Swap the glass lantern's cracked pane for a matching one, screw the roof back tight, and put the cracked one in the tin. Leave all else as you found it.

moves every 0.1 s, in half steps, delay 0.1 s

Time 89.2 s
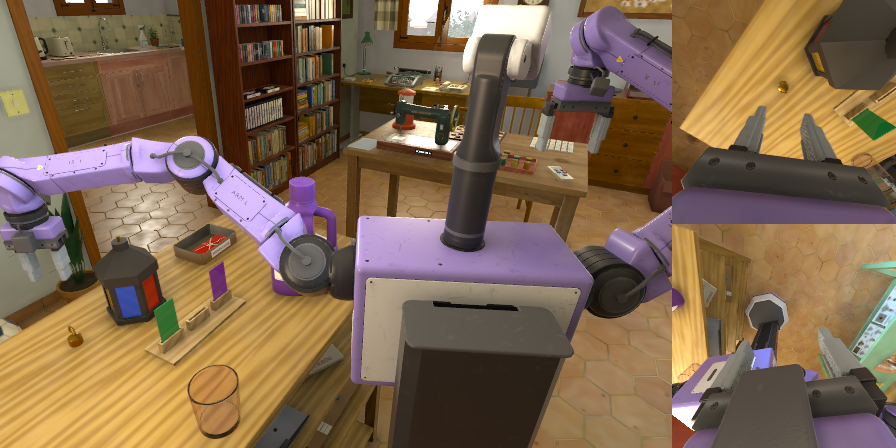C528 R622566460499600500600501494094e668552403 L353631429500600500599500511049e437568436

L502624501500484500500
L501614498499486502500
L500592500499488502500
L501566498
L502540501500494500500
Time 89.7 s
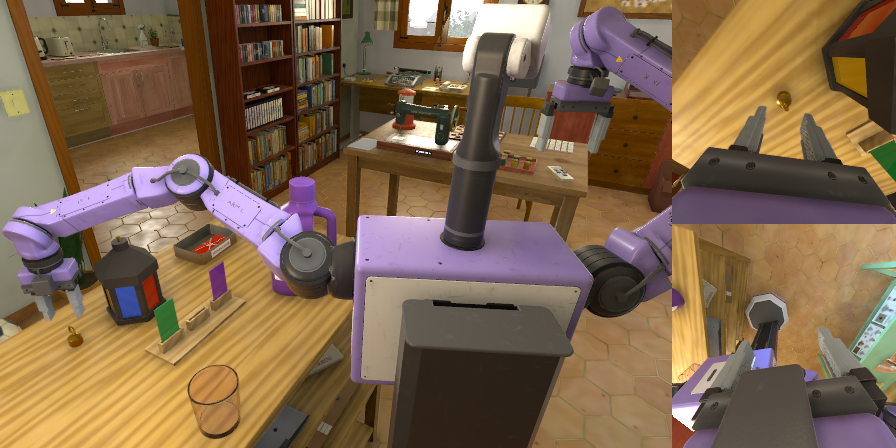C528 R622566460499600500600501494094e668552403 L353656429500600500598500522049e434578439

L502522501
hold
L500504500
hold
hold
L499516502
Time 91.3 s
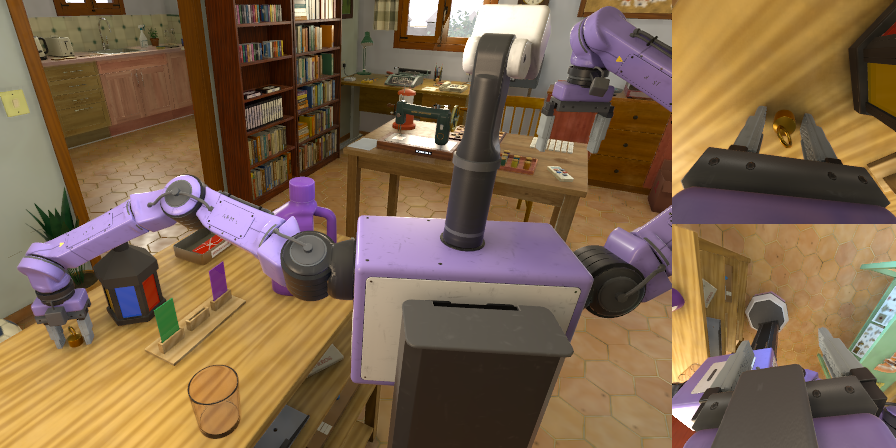C528 R622566460499600500600501494094e668552403 L353675429500600500597500524049e430588438

L500500500500500500460
L500500500500500500463
hold
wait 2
L500484500500498500500
L500464500500496500500
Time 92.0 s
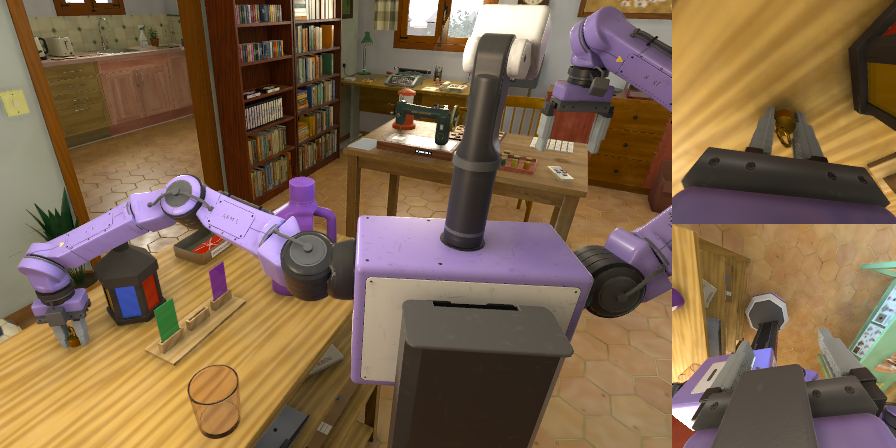C528 R622566460499600500600501494094e668552403 L353675429500600500597500524027e430588438

L500428500500492500500
L502398501500488500500
L502376499500486500500
L502366501500484500500e522444502
L501364498500484500500e519448497
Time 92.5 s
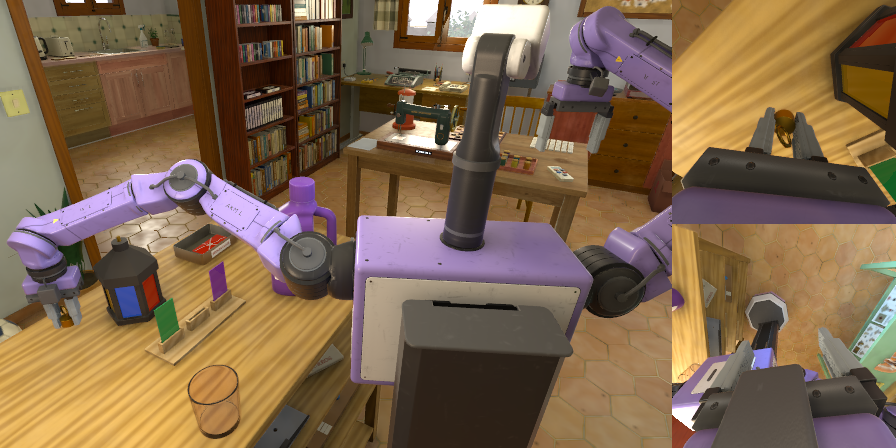C528 R622566460499600500600501494094e668552403 L353657429500600500595500531027e433580439

L500362500500484500500e517448490
L502364501500484500500e514450485
L505364505500484500500
L517372521498482499500
L534386543498480499500
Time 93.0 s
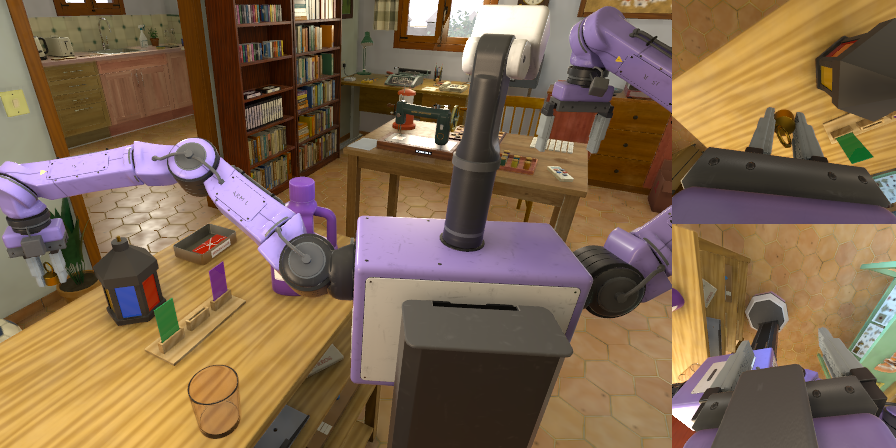C528 R622566460499600500600501494094e668552403 L353628430500600500591500542027e437569437

L553416569498478499500
L568446590501478498500e567466550
L579476605501478498500
L582492608501480498500
L575504598501482498500
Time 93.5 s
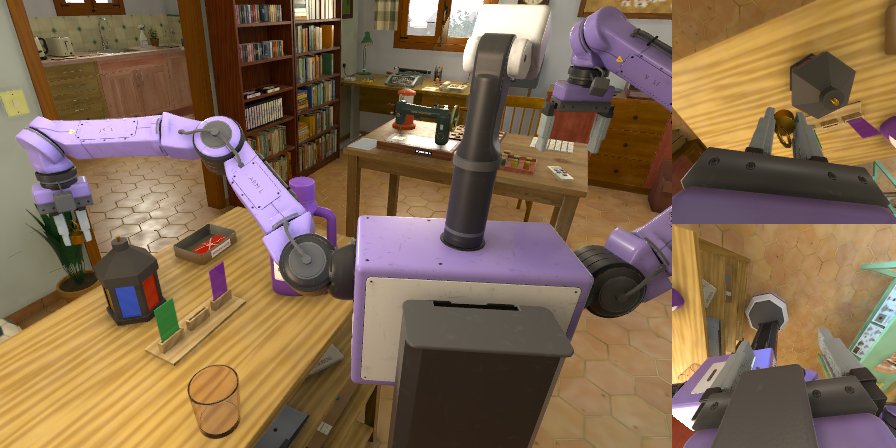C528 R622566460499600500600501494094e668552403 L365614446500600500583500556027e448560443

L563510580501486498500
L541518553500490500500
L523524529500494500500
L509522511
L501516502
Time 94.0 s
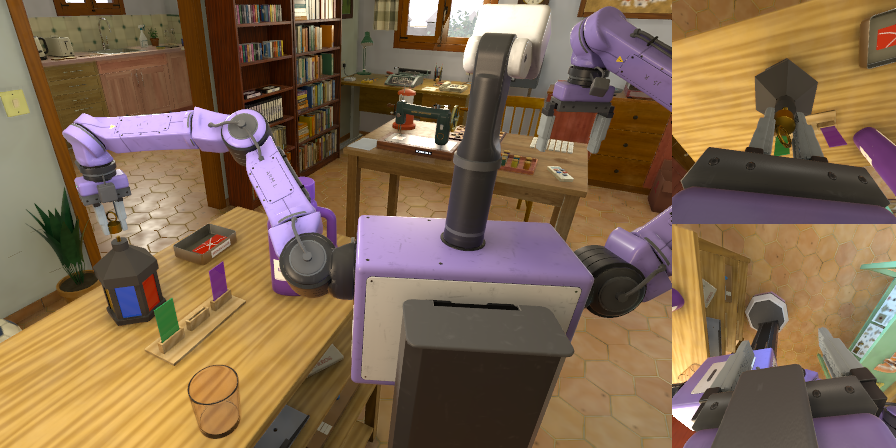C528 R622566460499600500600501494094e668552403 L376617459500600499578501563027e459559452

L500508500
hold
hold
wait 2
L500504500
L500510500e500510506
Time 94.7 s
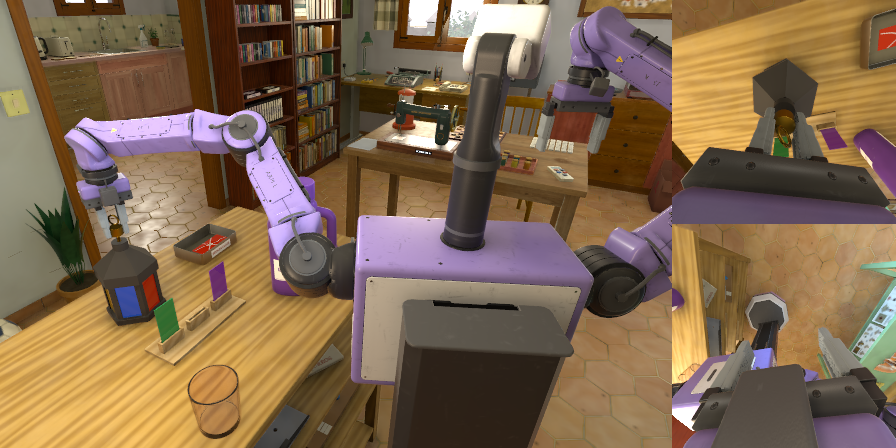C528 R622566460499600500600501494094e668552403 L376619459500600500578500563027e459560453

L502514501
L500514500
L500512500
L500512500
hold
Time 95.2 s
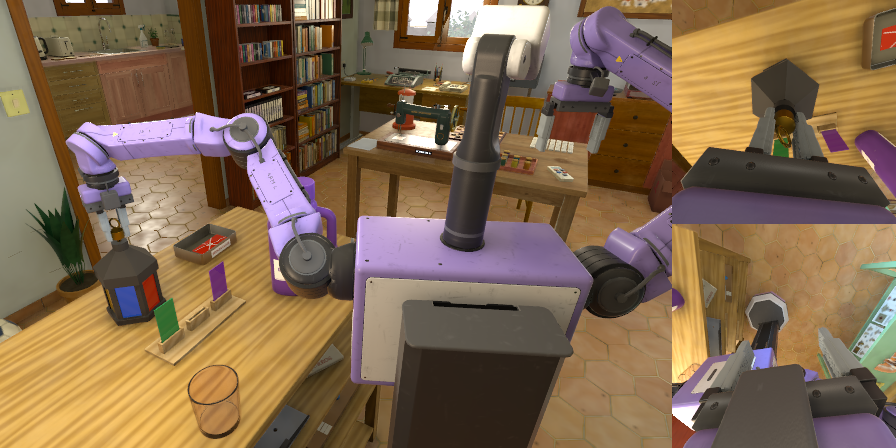C528 R622566460499600500600501494094e668552403 L376621460500600500578500563027e459561454

hold
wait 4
L500502500
hold
hold
L500502500500528500500
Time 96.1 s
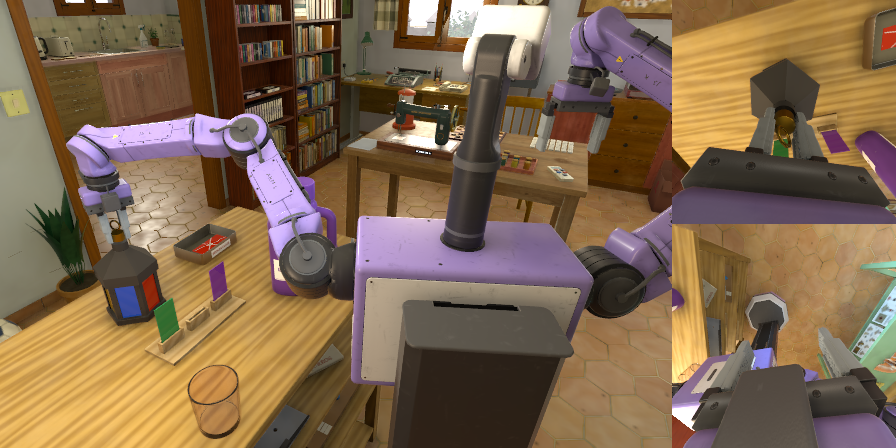C528 R622566460499600500600501494094e668552403 L376622459500600500578500563027e459562454

L500502500500560500500
L500502500500598500500e500498500
L498502499500622500500
L498502499500636500500e501498498
L498502499500642500500
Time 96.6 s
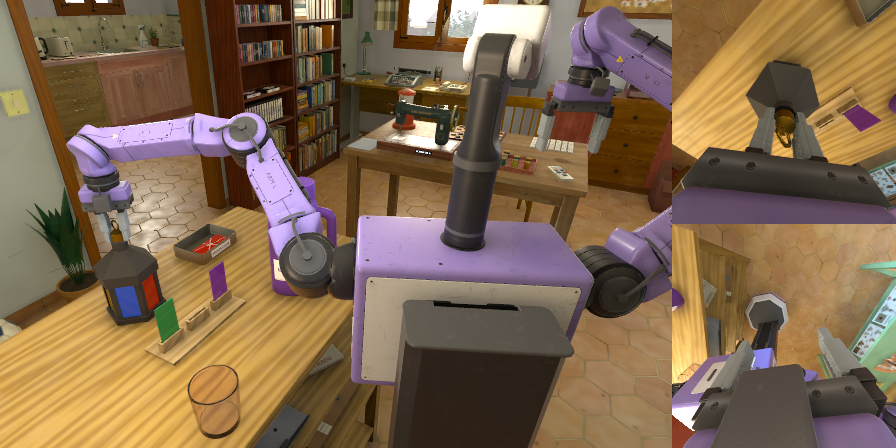C528 R622566460499600500600501494094e668552403 L376622459500600500599500512027e459561453

L498502501500644500500e499496496
L498502501500644500500
L498502501500644500500
L498502501500644500500e498490491
L498502501500644500500
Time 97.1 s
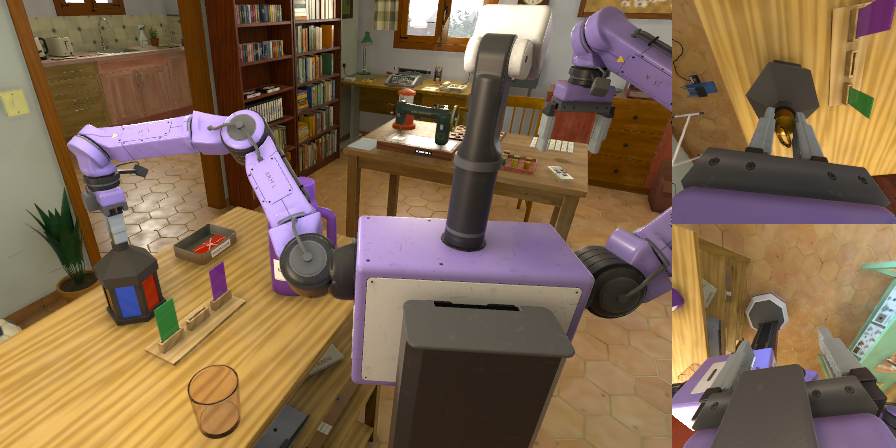C528 R622566460499600500600501494094e668552403 L376622459500600499561500421027e459559452

L498502501500644500500e498492493
L498502501500644500500
L498502501500644500500e497490489
L498502501500644500500
L498502501500644500500e496490486
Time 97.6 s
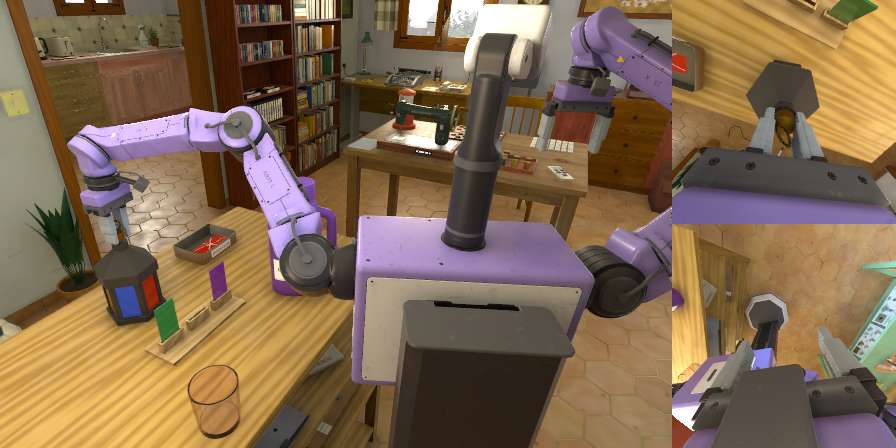C528 R622566460499600500600501494094e668552403 L376622459500600500462500407027e458557450

L498502501500644500500
L498502501500644500500e494490486
L498502501500644500500
L498502501500644500500
L499502504500644500500e491486479
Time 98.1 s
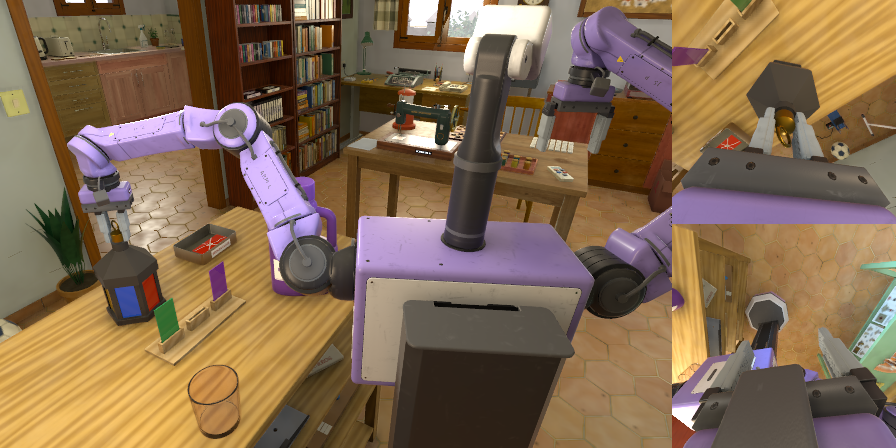C528 R622566460499600500600501494094e668552403 L376622459500600500401500486027e458554446

L499502504500644500500
L499502502500644500500e491486479
L499502502500644500500
L499502502500644500500e489486474
L499502502500644500500
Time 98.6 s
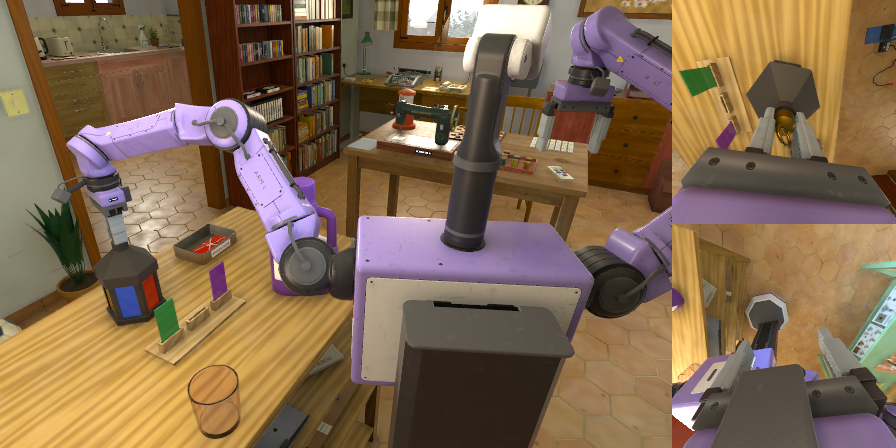C528 R622566460499600500600501494094e668552403 L376622459500600500438500578027e456551441

L499502502500644500500
L499502502500642500500e486488467
L499502502500626500500
L499502502500604500500
L499502502500566500500
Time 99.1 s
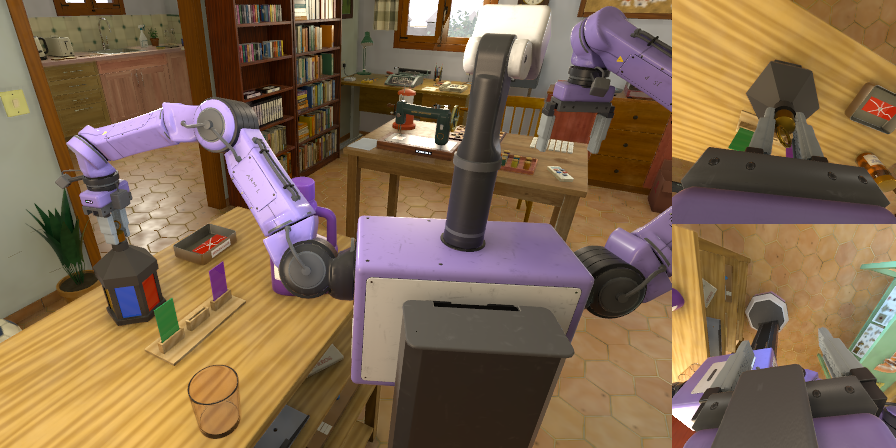C528 R622566460499600500600501494094e668552403 L376622459500600500532500595027e453548434

L499502502500534500500
hold
hold
hold
L499502502500500500510
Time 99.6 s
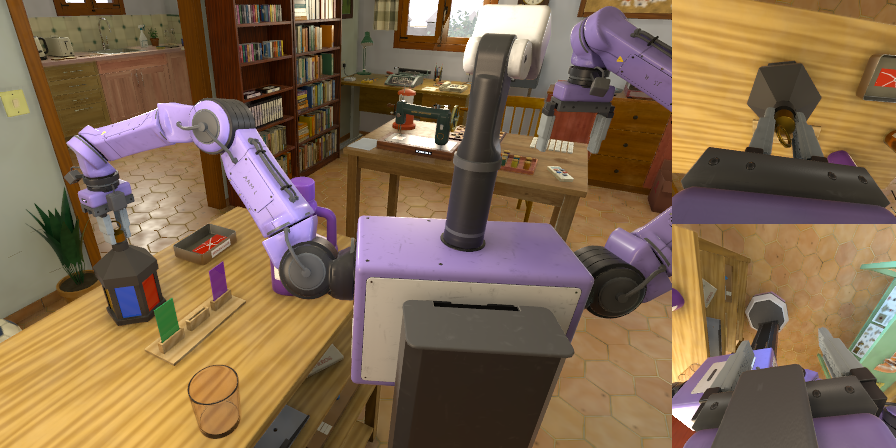C528 R622566460499600500600501494094e668552403 L376622459500600500552500586027e452548432

hold
L500502500
hold
L501500498500496500500
L501498498500474500500
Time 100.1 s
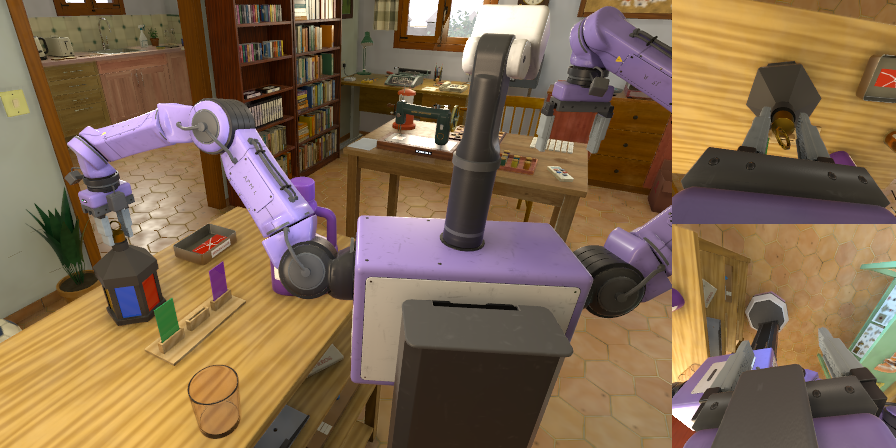C528 R622566460499600500600501494094e668552403 L376623460500600500552500586037e452548432

L500500500500446500500
L500500500500410500500e512508530
L500500500500382500500
L500498500500364500500
L500500500500358500500e515516537
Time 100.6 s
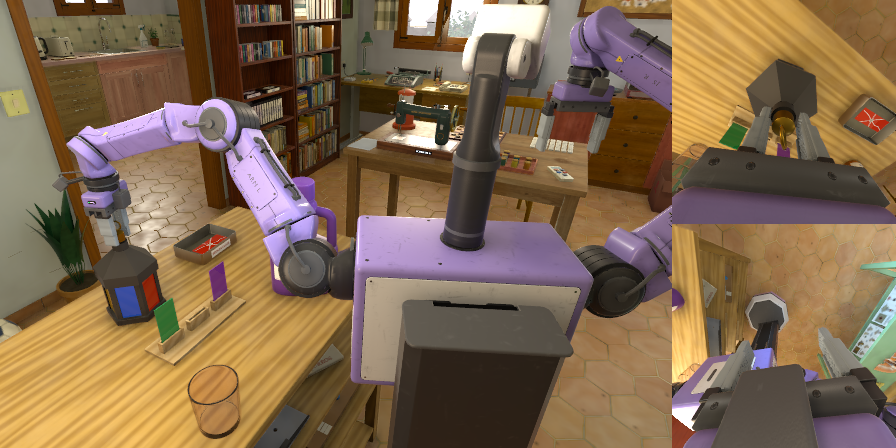C528 R622566460499600500600501494094e668552403 L375623459500600500501500600037e454548435

L500500500498356499500
L500500500500356500500
L500498500500356500500e510516530
L500500500500356500500
L501500498500356500500
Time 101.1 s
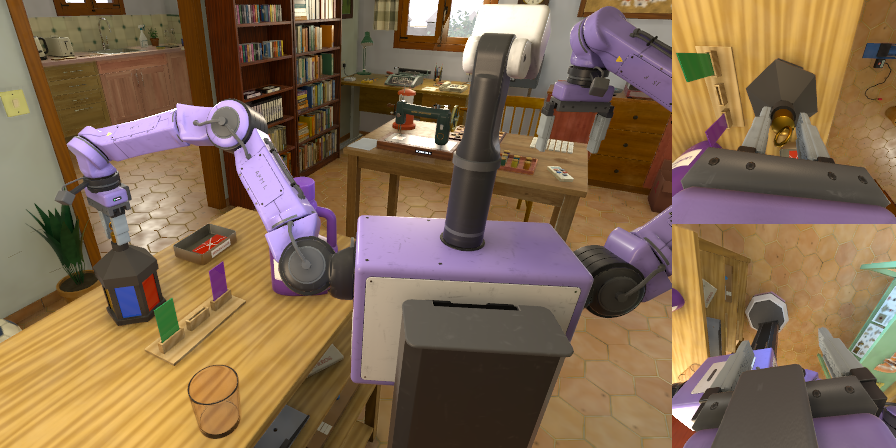C528 R622566460499600500600501494094e668552403 L375623460500600500414500551037e456552442

L500500500501358498500e506518522
L501498498500356500500
L500498500500356500500
L500498500500356500500e505514518
L500500500501356498500
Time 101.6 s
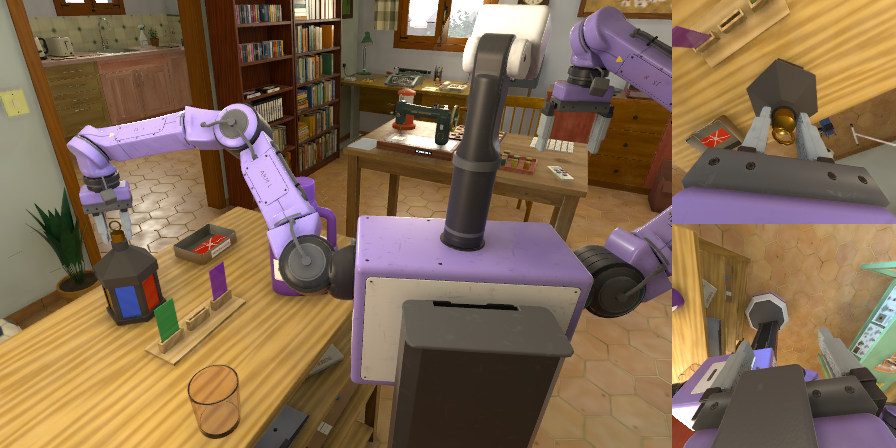C528 R622566460499600500600501494094e668552403 L376623459499600500412500452037e458555447

L501500498501356498500e501516517
L501500498500356500500
L500500500500356500500
L500500500500356500500e503512511
L500500500500356500500
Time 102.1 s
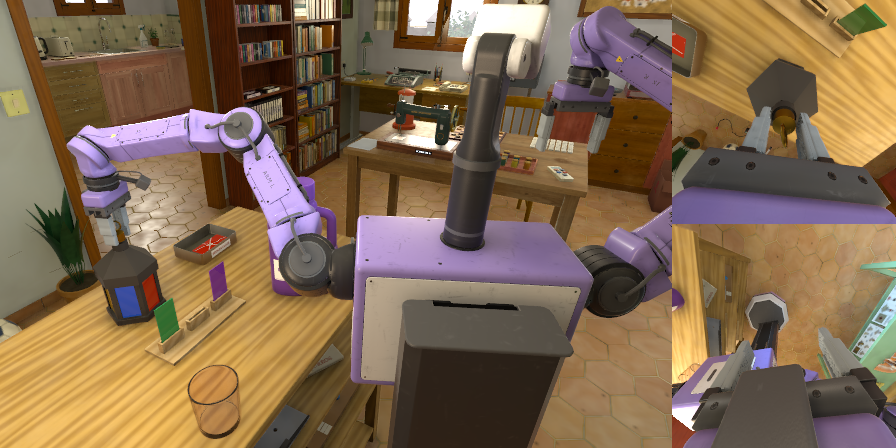C528 R622566460499600500600501494094e668552403 L376623459500600500497500400037e459558450

L501500498500356500500e503514513
L500498500500356500500
L500498500500356500500
L500498500500356500500e502510509
L500500500500356500500
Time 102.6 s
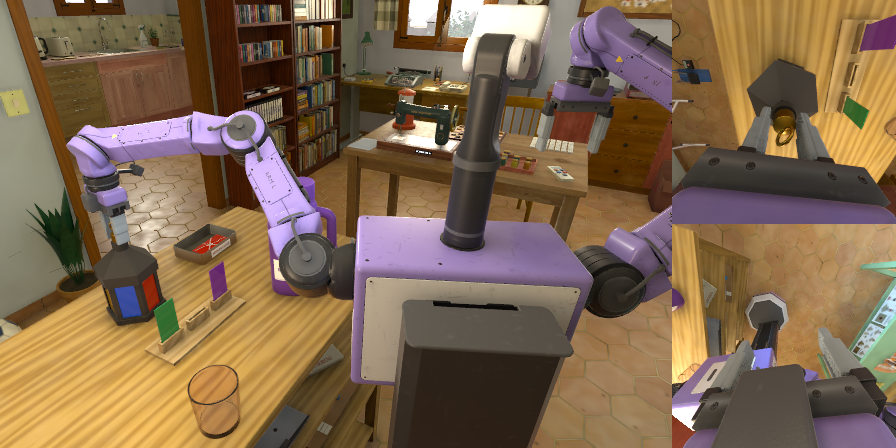C528 R622566460499600500600501494094e668552403 L376622459500600500585500447037e459560452

L500500500500356500500
L500500500500360500500e502508507
L500500500500378500500
L500500500500402500500
L500498500500438500500
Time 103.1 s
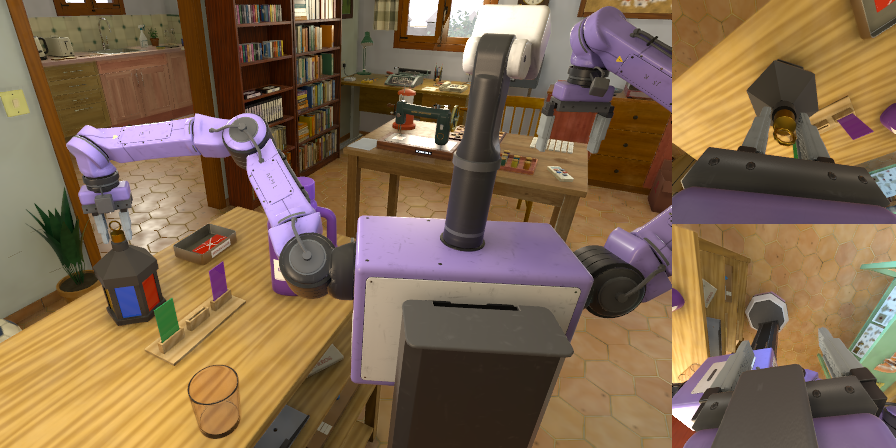C528 R622566460499600500600501494094e668552403 L376622459500600500591500542037e459561454

hold
hold
L501500498500498500463
hold
hold
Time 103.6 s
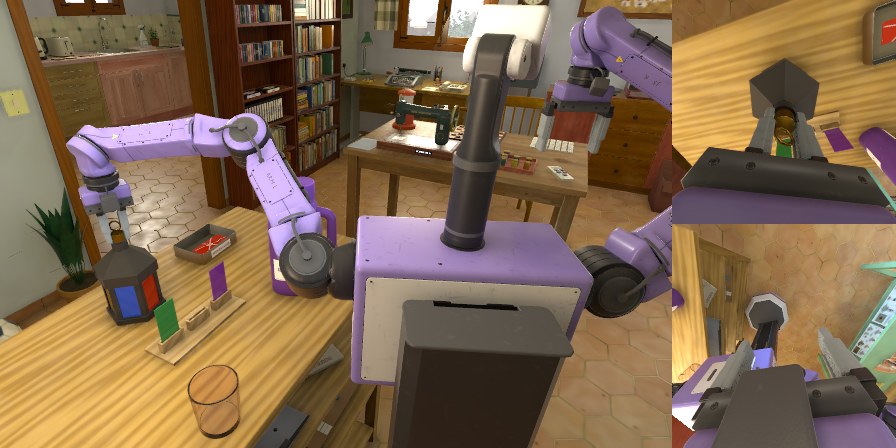C528 R622566460499600500600501494094e668552403 L376622459500600500581500559028e459561454

hold
L500500500500506500500
L500500500500526500500e501504502
L500500500500554500500
L500500500500590500500
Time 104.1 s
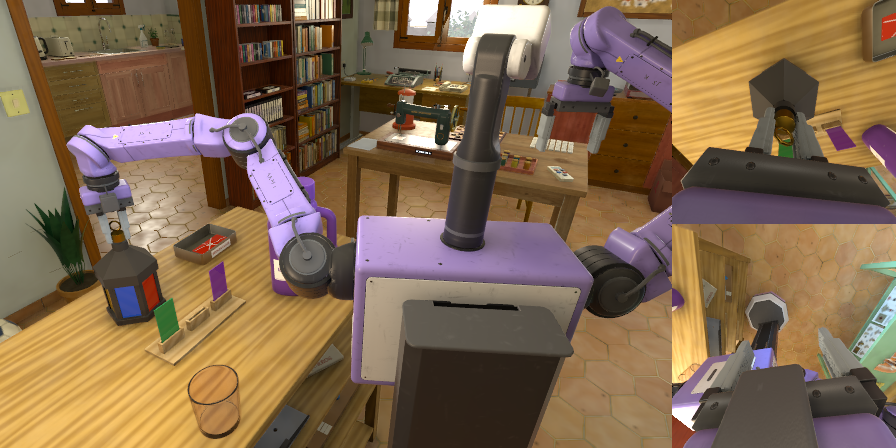C528 R622566460499600500600501494094e668552403 L376622459500600500585500553027e459561454

L501500498500618500500e499496498
L501500498500636500500
L499500498500642500500e499496498
L499500498500644500500
L498500499500644500500
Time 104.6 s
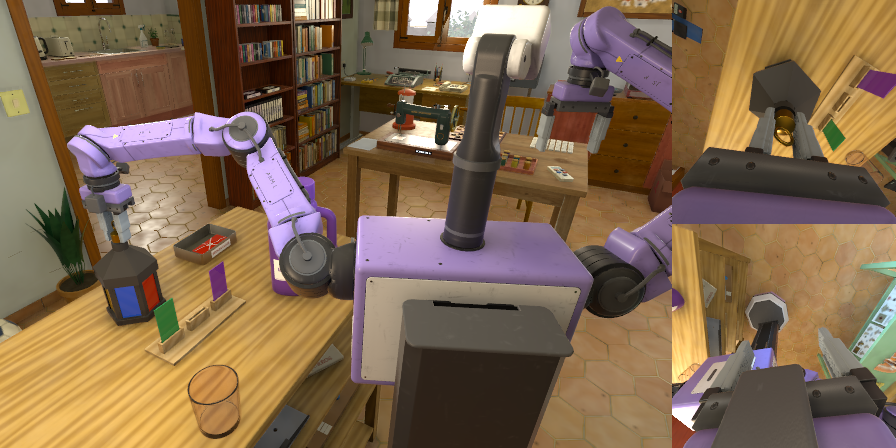C528 R622566460499600500600501494094e668552403 L376622459500600500595500469027e459561453

L498500499500644500500e498492491
L498500499500644500500
L498500499500644500500e498494493
L498500499500644500500
L498500499500644500500e496490491
